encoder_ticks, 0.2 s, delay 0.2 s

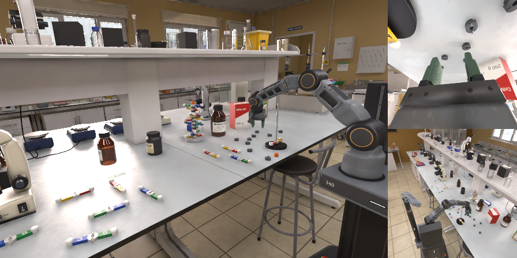R joints 82 42 73 -24 57 -106, 81 -590 1012, -31 -21 -93, 58 -82 0, 50. Torso joints 521. Base. Camera 1049 448 1369, -43 -87 -26, -89 45 -5
2979,2521,2883,1780,2697,846,50,521,0,0,2048

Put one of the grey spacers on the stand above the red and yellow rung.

2855,2642,2820,1368,2612,1114,50,521,0,0,2048
